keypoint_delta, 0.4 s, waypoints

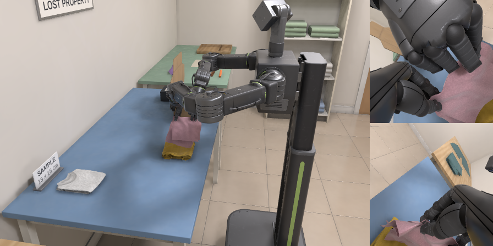R 36 618 1364, -21 98 4, -18 0 -98, 0, tips 12 29 106, 21 39 105, 4 40 106, -8 36 47, -18 35 43. L -46 618 1379, -21 98 4, -19 0 -98, 0, tips 11 -29 105, 21 -40 105, 5 -42 107, -9 -36 47, -18 -35 43. Base. Camera 821, 0 42 91, 100 1 0

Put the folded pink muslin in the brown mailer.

R500500498501500504499500495t502518493i497494498m500493496r500500500l500500500 L499500498501500500501500500t503481494i497507497m500510494r500500500l501501501 B504472501
